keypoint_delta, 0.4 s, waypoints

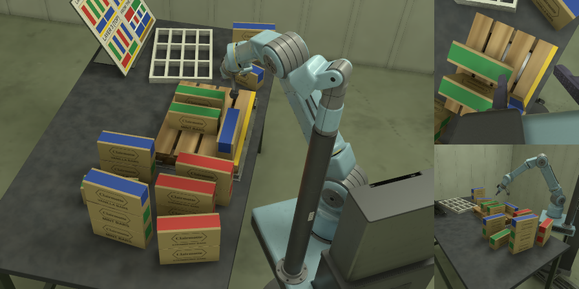R 56 1139 1462, -21 85 48, 92 0 40, 72. Base. Camera 2072, 2 71 70, 100 -3 0

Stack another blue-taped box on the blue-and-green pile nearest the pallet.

R613558592479470529474469538 B500500500
